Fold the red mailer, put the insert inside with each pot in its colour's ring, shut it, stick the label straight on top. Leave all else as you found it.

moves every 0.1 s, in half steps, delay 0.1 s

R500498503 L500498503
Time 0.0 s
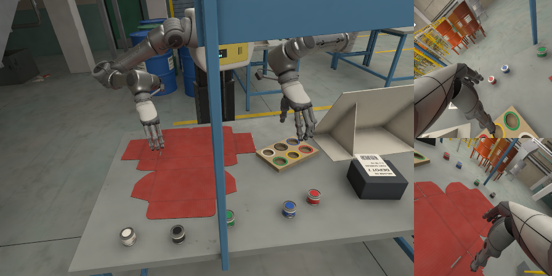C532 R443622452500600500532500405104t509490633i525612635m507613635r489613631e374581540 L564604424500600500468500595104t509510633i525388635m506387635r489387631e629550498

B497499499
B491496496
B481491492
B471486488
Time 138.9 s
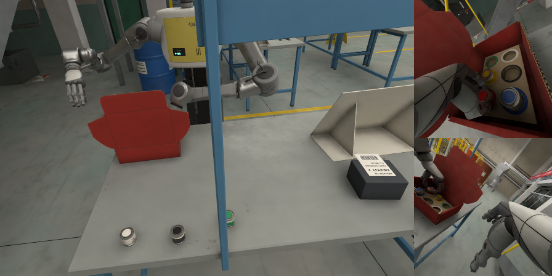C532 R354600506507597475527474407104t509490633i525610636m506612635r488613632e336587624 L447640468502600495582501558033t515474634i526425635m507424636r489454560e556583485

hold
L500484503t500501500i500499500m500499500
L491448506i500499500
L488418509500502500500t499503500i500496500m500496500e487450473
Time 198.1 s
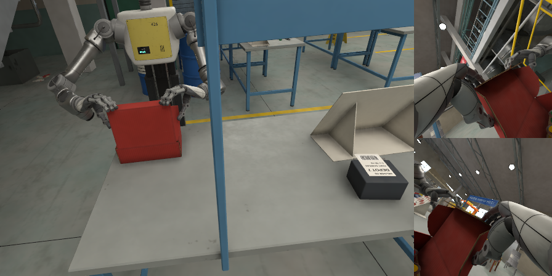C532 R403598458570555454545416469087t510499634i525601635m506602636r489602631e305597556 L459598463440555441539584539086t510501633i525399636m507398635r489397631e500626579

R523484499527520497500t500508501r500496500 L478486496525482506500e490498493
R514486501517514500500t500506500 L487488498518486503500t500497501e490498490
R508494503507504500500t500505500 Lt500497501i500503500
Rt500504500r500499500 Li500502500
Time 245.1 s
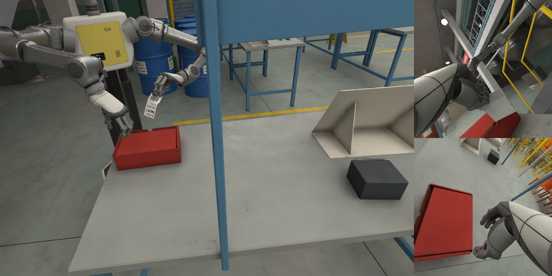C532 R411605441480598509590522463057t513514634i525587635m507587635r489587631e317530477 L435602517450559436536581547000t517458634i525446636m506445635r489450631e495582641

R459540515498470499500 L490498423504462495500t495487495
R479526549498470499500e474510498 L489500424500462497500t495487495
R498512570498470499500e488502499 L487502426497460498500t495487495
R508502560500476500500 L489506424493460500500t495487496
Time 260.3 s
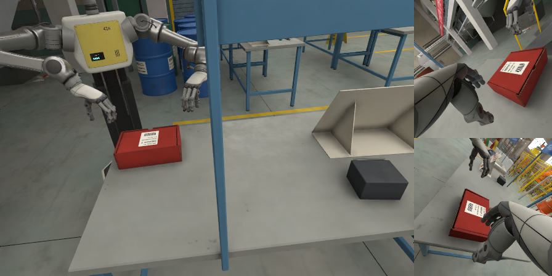C532 R387603467499600500598501478075t511505634i525596635m506597636r489597631e278529479 L477607488490597476538526589075t511495634i525404635m506404635r489403632e495579609

R503500502
hold
hold
hold
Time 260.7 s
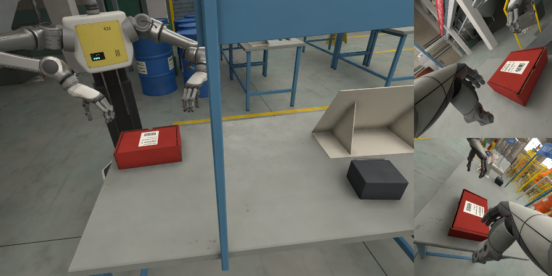C532 R387603467500600500597500477075t511505634i525596635m506597636r489597631e276530480 L478608488490597476538526589075t511495634i525404635m506404635r489403632e495579609

hold
hold
hold
hold
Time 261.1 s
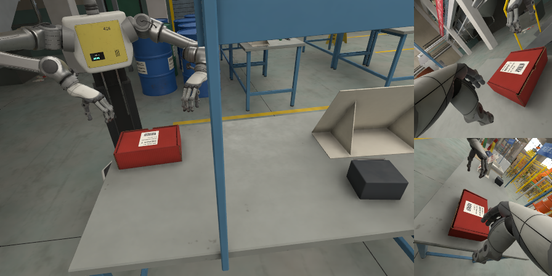C532 R387603467500600500597500477075t511505634i525596635m506597636r489597631e276529480 L477608488490597476538526589075t511495634i525404635m506404635r489403632e495579609

hold
hold
hold
hold
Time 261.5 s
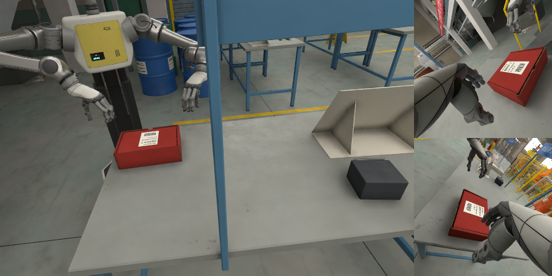C532 R387603467500600500597500477075t511505634i525596635m506597636r489597631e276529480 L477608488490597476538526589075t511495634i525404635m506404635r489403632e495579609

hold
hold
hold
hold
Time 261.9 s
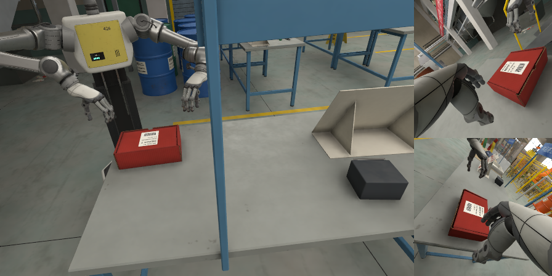C532 R387603467500600500597500477075t511505634i525596635m506597636r489597631e276529480 L477608488490597476538526589075t511495634i525404635m506404635r489403632e495579609

done
